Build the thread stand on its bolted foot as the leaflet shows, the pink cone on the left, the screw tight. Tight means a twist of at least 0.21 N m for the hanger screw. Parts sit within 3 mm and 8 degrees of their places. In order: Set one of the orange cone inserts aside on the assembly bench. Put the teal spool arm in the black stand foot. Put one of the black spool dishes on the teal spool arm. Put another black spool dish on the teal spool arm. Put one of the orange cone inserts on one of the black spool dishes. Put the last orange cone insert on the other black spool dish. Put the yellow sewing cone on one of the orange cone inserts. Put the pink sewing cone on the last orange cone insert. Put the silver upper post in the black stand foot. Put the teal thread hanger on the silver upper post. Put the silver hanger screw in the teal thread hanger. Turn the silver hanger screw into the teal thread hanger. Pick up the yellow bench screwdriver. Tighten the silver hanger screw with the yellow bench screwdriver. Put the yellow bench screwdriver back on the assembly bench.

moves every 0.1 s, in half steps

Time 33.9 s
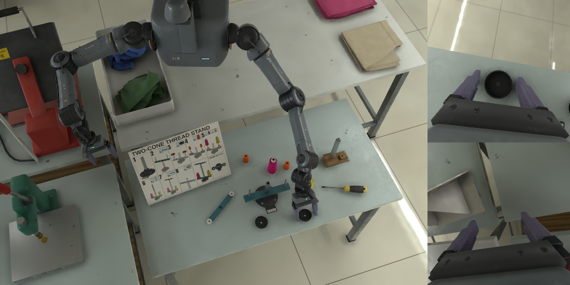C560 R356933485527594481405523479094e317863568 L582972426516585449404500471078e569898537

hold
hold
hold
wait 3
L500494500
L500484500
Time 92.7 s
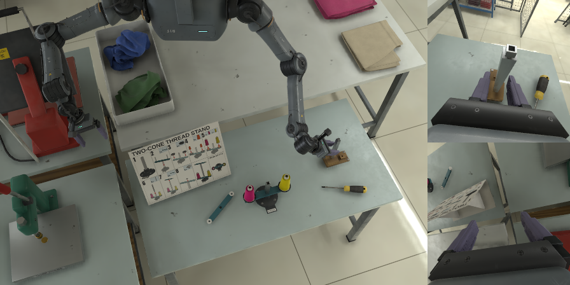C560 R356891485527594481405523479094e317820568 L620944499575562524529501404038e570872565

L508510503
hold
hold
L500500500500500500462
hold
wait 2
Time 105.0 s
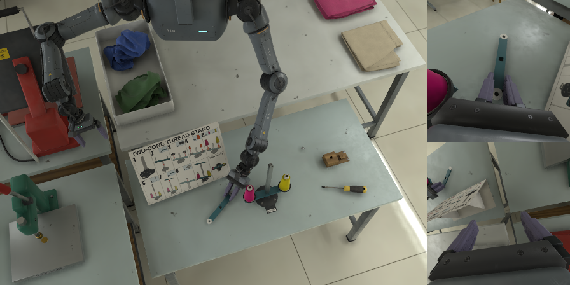C560 R356891485527594481405523479094e317820568 L494971451453564440421500562023e547876547

hold
hold
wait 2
L500492500
L500482500
L500466500
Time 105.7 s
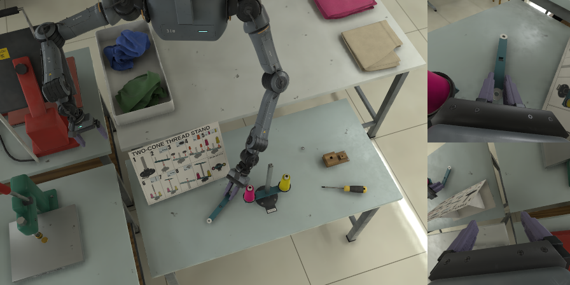C560 R355891485527594481405523479094e317820568 L494968451453564440421500562023e549876547

L503452501e536492517
L506438504501502502500e549488520
L514428509499504503500e559478519
L526422520500508504500e570468522
L538420530500512504500e575460524
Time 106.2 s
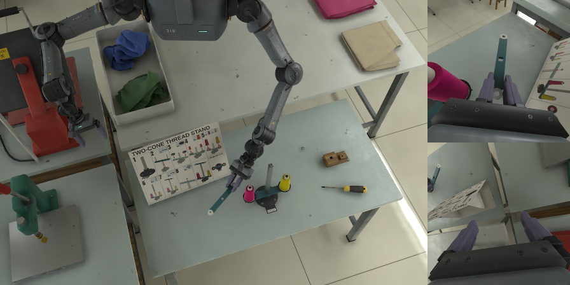C560 R355891485527594481405523479094e317820568 L498949455449564442424499565023e564871553

L545420535501516506500
L549420538501516506500
L551418534501516506500
L553420533501518506500
L555418528502518508500
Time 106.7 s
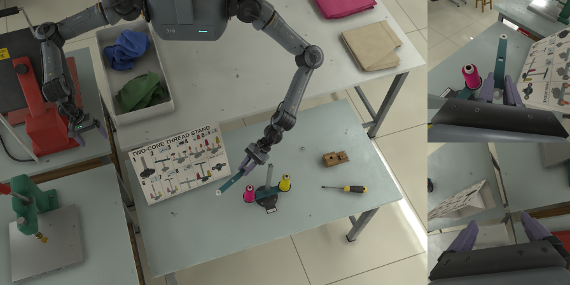C560 R356891485527594481405523479094e317820568 L512927465438562451435495576023e584855560

L556418525502518508500
L557416520501518506500
L557416515501518506500
L557414506502518508500
L558416499502518508500
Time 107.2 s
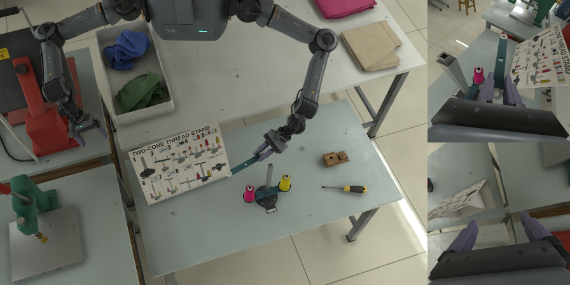C560 R356891485527594481405523479094e317820568 L528904469427558464449490586023e596837563

L560418489500520509500
L562420481500520509500
L564426472501518506500
L564434463501518506500
L558450459501518506500
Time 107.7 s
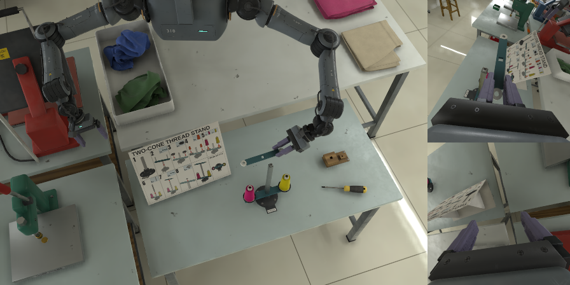C560 R356891485527594481405523479094e317820568 L545884463418553478466487593023e595829555

L550468461501514506500
L534496469500510504500
L519522479501506502500
L508532489e476492467
L503528496
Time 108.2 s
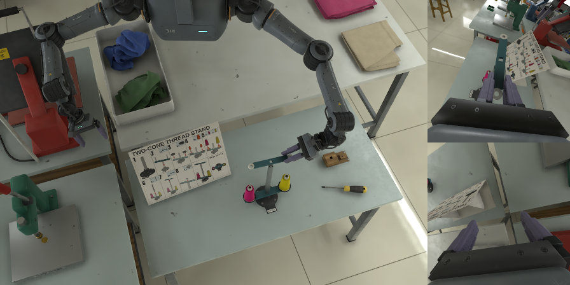C560 R355891485527594481405523479094e317820568 L552887457416551484473485595023e586825536

L503516501
hold
hold
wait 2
L501504497
L503508496500502500500
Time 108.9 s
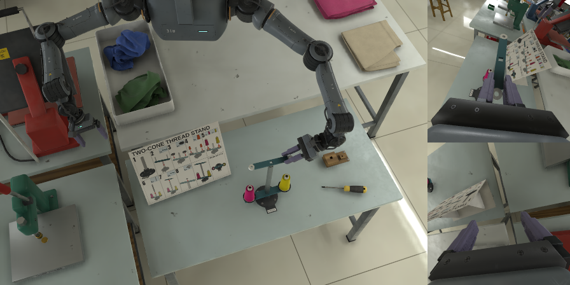C560 R356891485527594481405523479094e317820568 L552888457416551484472485595023e585825536

L504510495e491492487
L504508495500502500500e494490492
L504508500
L501510502
L496506506
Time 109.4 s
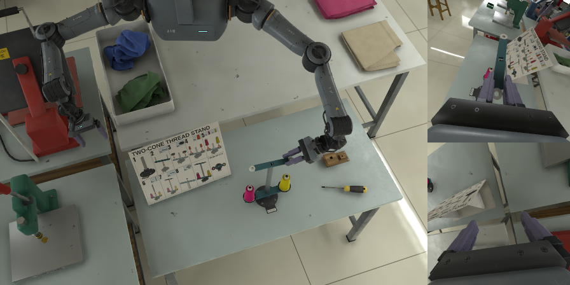C560 R356891485527594481405523479094e317820568 L553891457416552485474485595023e583824533

L495502512e519500524
L496500513e523498527
L497500511e515500521
L491498500e505500509
L487498493e500498500
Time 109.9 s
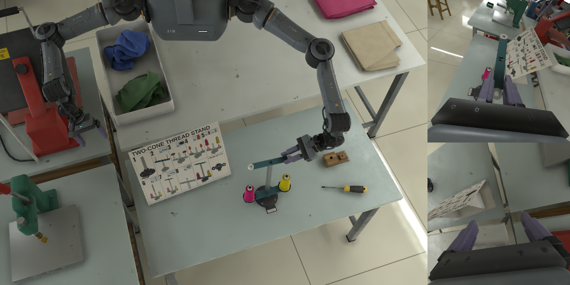C560 R356891485527594481405523479094e317820568 L551891459416552485474485595023e587824538

L488498490497500499500
L493498490495500496500
L497498495495500491500
L500500496494500488500
L505500497492500488500
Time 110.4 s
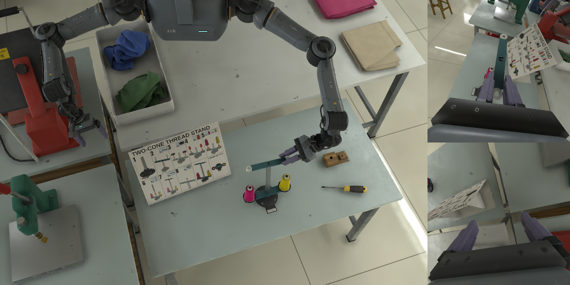C560 R356891485527594481405523479094e317821568 L550891457419557483473490596023e589823540

L509500500493500486500
L509498500493500486500
L509496500494500488500
L504498500496500493500
L500500500
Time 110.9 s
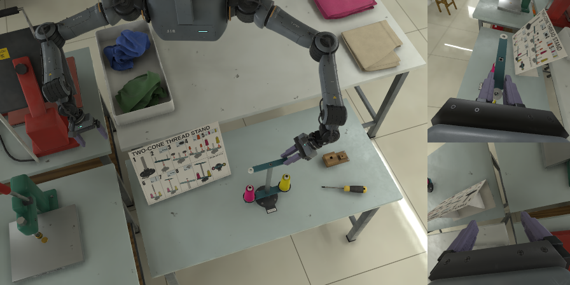C560 R356891485527594481405523479094e317821568 L552891457426564480473499596023e592822544

L500502500
hold
hold
L500500500
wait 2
L500500500499500498516
hold
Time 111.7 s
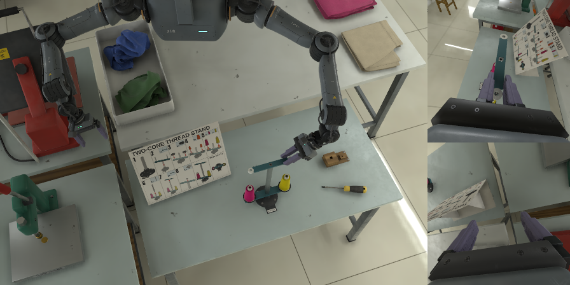C560 R356891485527594481405523479094e317821568 L552891457427565479473499596023e592822544

hold
hold
hold
hold
L503494501
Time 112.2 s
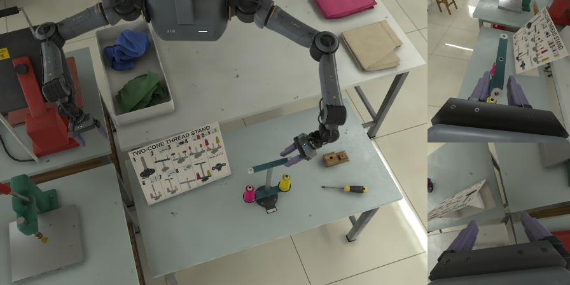C560 R356891485527594481405523479094e317821568 L552891457427565479473499596039e592822544

L508484503
L513466504
L518448504
L518442504500498500500
L514448509503496501500
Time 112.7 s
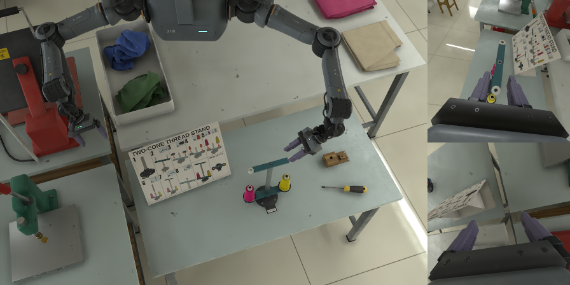C560 R356891485527594481405523479094e317821568 L556880458427565479472500596039e594817547

L513472516508490498489
L519504524512480496500
L525532530513474495500
L525546536515472494500
L525552536517470494500
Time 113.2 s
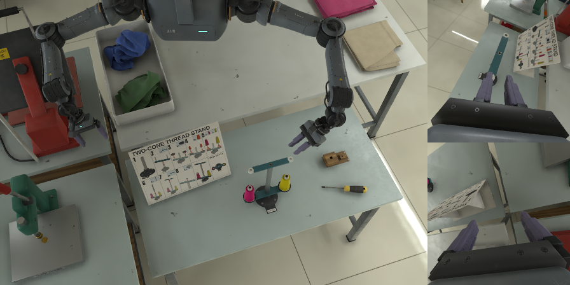C560 R356891485527594481405523479094e317821568 L561883465434570473454491588028e599816558

L525556536517468494500
L525558536516468492500
L525558536516470492500
L523558536517470494500
L520560535517468494500
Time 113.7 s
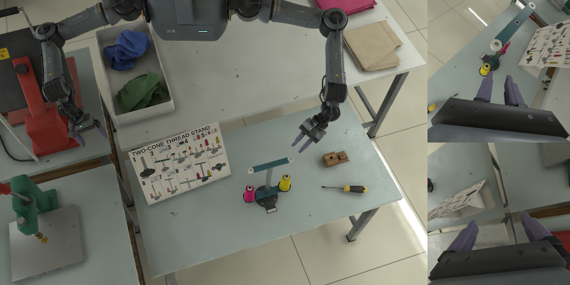C560 R356891485527594481405523479094e317821568 L568899475448579467429482568028e602814568

L520560535517468494500
L520560535517470494500
L520560535516470492500
L518562536516470492500
L517562536517468494500
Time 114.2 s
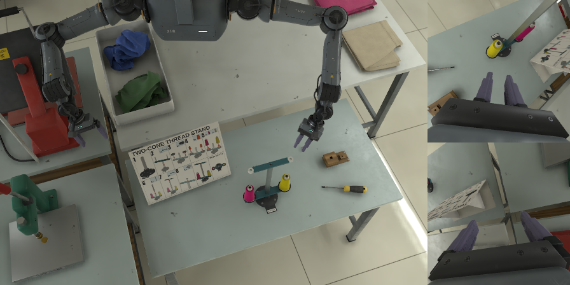C560 R356891485527594481405523479094e317821568 L573916485463587468412478541028e603814571

L517560534517468494500
L518560536516470492500
L518560536516470492500
L517560536517470494500
L517560536517470494500
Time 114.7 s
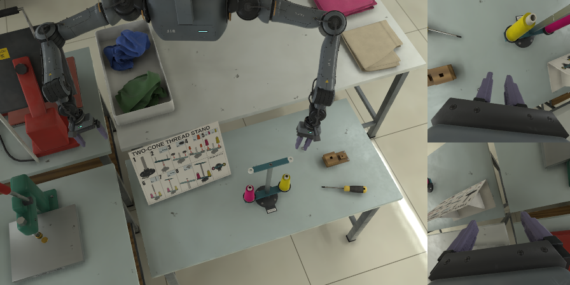C560 R356891485527594481405523479094e317821568 L578933495478594474403480510028e602818570

L519560537516468492500
L519558537516468492500
L518558540517470494500
L517558538517470494500
L517560538517468494500
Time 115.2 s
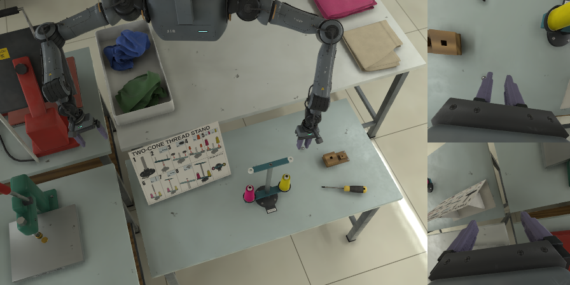C560 R356891485527594481405523479094e317821568 L583949505491598485403487477028e600826566

L517560536517470494500e485532479
L515558537517470494500e483532475
L515552533516472492500
L513544529512478494500
L508530520509484495500
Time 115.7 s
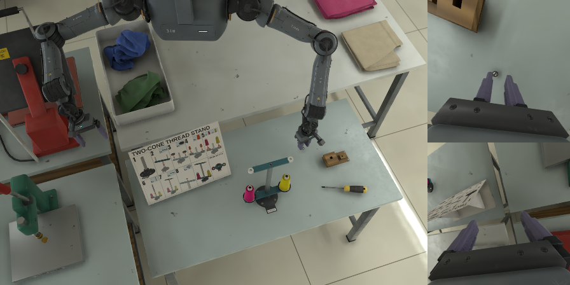C560 R355891485527594481405523479094e317820568 L587964515499600498413498451028e596835561

L505516513505490497500
hold
hold
L500500500
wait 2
L500508500
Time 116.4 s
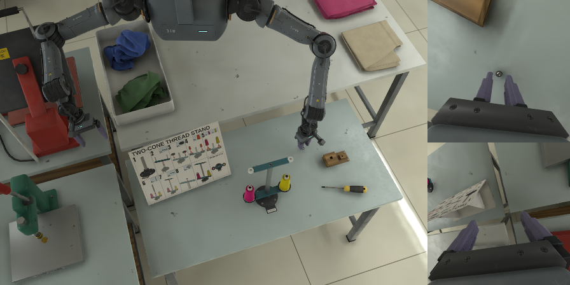C560 R356891485527594481405523479094e317820568 L588966517500600500415500448028e595837560

L499516498
L499522498
L500524500
L501520502
L500512500
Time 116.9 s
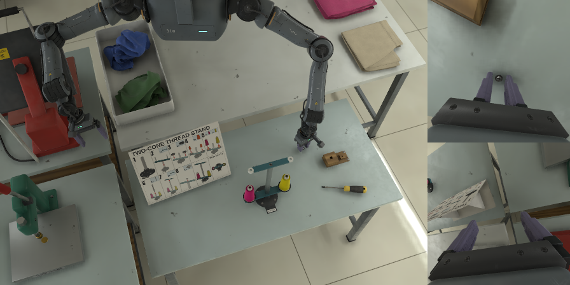C560 R356891485527594481405523479094e317820568 L588972516500600500415500448028e592841559

hold
hold
L500500500500500500485
hold
hold
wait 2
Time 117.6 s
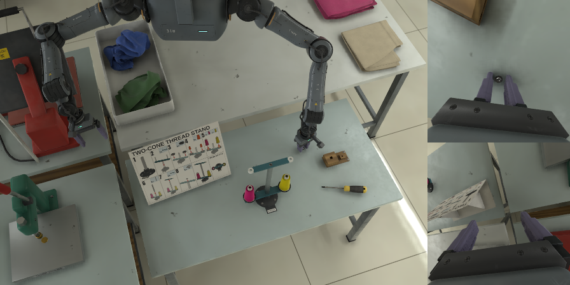C560 R356891485527594481405523479094e317820568 L588972516500600500415500448020e592841559

hold
hold
hold
L500492500
L500482500
L502464499
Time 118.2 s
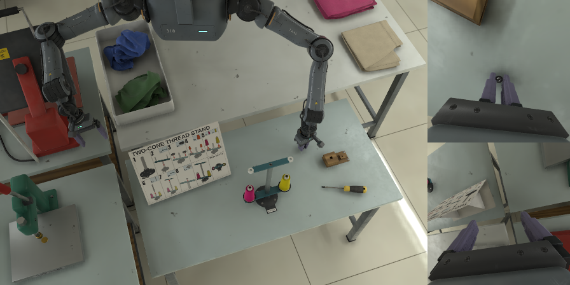C560 R355891485527594481405523479094e317820568 L588970516500600500415500448016e593840559

L499450498500498500500
L495436494500494500500
L485428483501488502500
L474426471501478502500
L464426460500472500500
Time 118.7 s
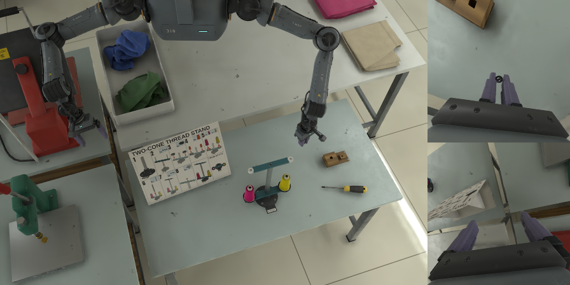C560 R356891485527594481405523479094e317820568 L584953513500600500420500439016e598829563

L457426457500468500500
L456426453500464500500
L457428452501462502500
L455430451501464502500
L455430451502464499500
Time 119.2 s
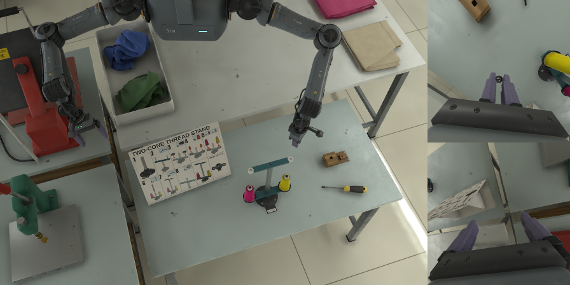C560 R356891485527594481405523479094e317820568 L573932500500600499445499417016e598826559

L455428451502464499500
L456428450500464500500
L456428453500464500500e482490457
L456428453501464502500e482474451
L455426451501464502500e480464447
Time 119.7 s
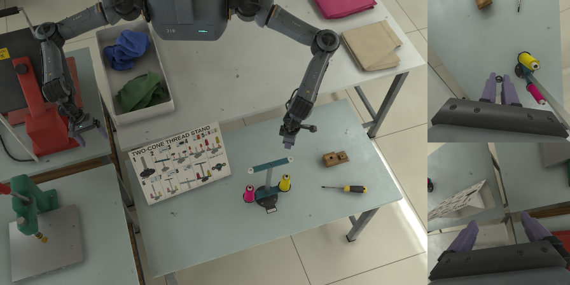C560 R356891485527594481405523479094e317820568 L560912487500600500477499403016e593823548

L456426453500464500500e476460445
L456426453502464499500e472458445
L458432450502462499500e467450445
L458438445500462500500e464444447
L458448441500464500500e456446446
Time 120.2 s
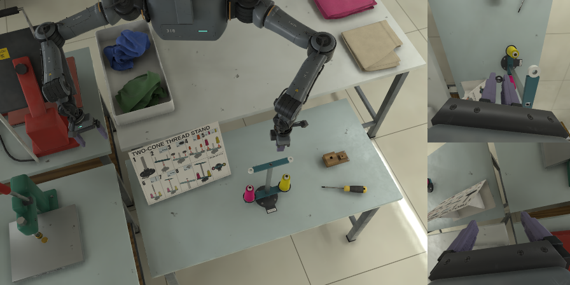C560 R356891485527594481405523479094e317820568 L548893472500600500512500401016e585810533

Re500506500 L461462437500466500500e448450443
L463476433500466500500e446458447
L468490433500468500500e443466451
L478502448500476500500e451478462
L487504466500486500500e465484475
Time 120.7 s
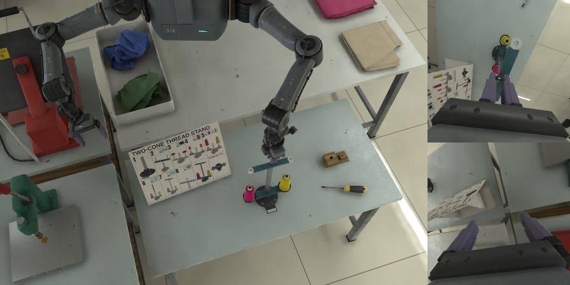C560 R355891485527594481405523479094e317820568 L539887456500600500541500409016e570800519

L494502483500494500500e483492489
hold
L500500500
hold
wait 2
L500504500
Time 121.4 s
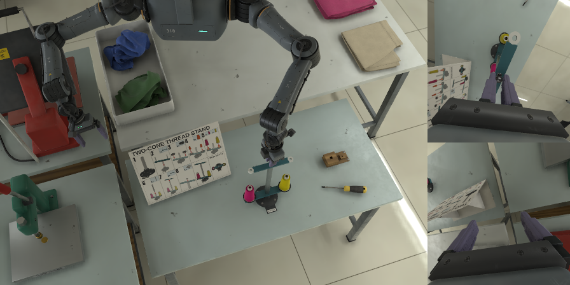C560 R356891485527594481405523479094e317821568 L539887453500600500543500410016e568799517

L502510499e500498500
L502514499e497492499
L500514500e497494499
L500514500
L500510500
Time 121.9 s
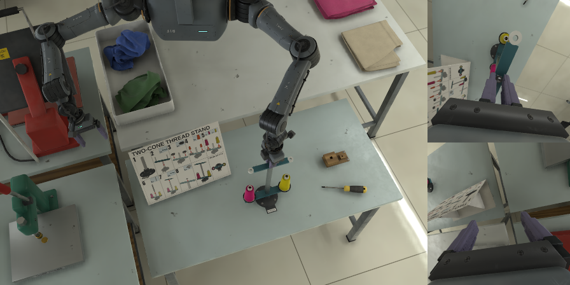C560 R356891485527594481405523479094e317821568 L539891453500600500543500410016e567799517

hold
hold
hold
hold
L500502500500544500500
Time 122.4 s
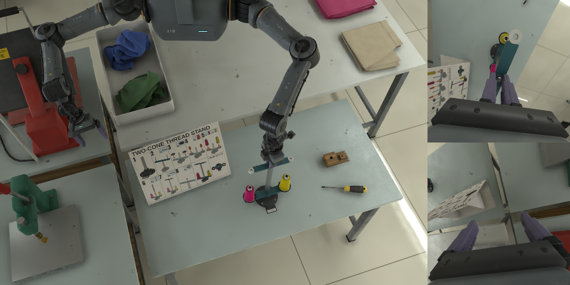C560 R356891485527594481405523479094e317821568 L539891453500600500539500408015e567799517

L500502500498588501500
L501502502498604501500e498482501
L501502502500606500500
L498502501499604498500
L498502501500604500500
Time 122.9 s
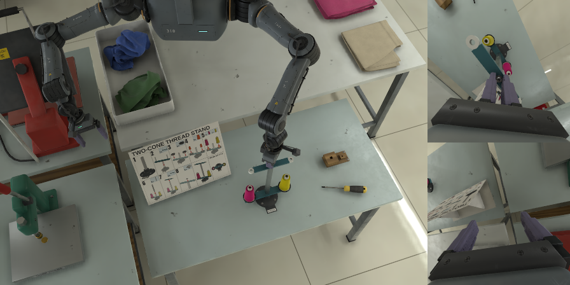C560 R356891485527594481405523479094e317821568 L539891453500600500445500416015e566795517

L501502502500604500500
L502502499498604501500e497494499
L500502500500604500500e503506501
L500502500500604500500
L500502500500604500500e500500500
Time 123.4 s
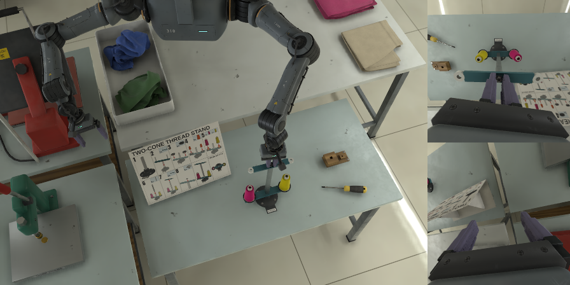C560 R356891485527594481405523479094e317821568 L539891453500600500400500500015e565793516

L500502500500604500500
L500502500500604500500e500502500
L498502501500606500500
L500502500500604500500e500502500
L499502498500604500500
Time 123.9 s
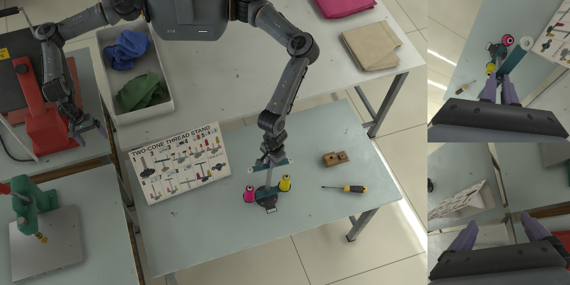C560 R356891485527594481405523479094e317821568 L539891453500600501446500584015e565793516

L500502500501604502500e500502500
L498502501501606502500
L498502501500604500500
L498502501498598501510
L500502500500560500500
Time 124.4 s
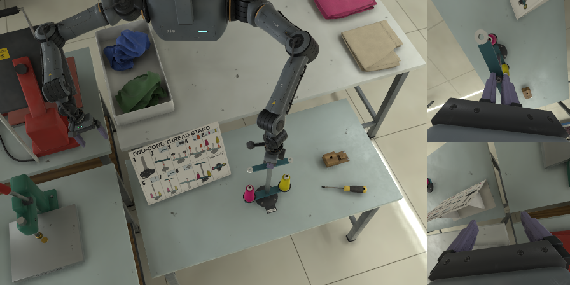C560 R356891485527594481405523479094e317821568 L539891453500600500535500594015e564790516

L500502500500520500500
hold
L499502503500500500500
hold
L500498500
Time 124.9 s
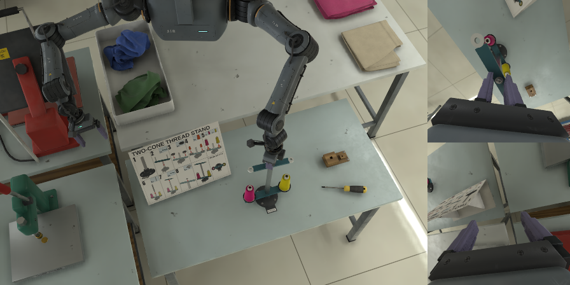C560 R356891485527594481405523479094e317821568 L539892453500600500539499592025e563790516

L500496500
L499492498
hold
hold
hold
